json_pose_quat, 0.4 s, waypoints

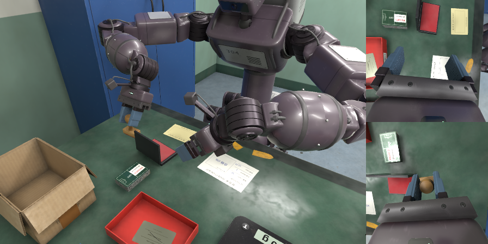R 803 -126 94, 57 3 -82, 7 -100 1, 29. L 803 134 122, -5 -69 -73, -99 10 -3, 94. Camera 1203 403 512, -66 -51 -56, -60 80 -2
{"right": {"position": [0.803, -0.126, 0.094], "rotation": [0.008, -0.953, -0.033, -0.300], "gripper": 0.029}, "left": {"position": [0.803, 0.134, 0.122], "rotation": [0.266, 0.618, -0.694, 0.258], "gripper": 0.094}}

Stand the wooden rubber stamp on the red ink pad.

{"right": {"position": [0.784, -0.044, 0.093], "rotation": [-0.010, -0.953, 0.024, -0.300], "gripper": 0.025}, "left": {"position": [0.803, 0.134, 0.123]}}
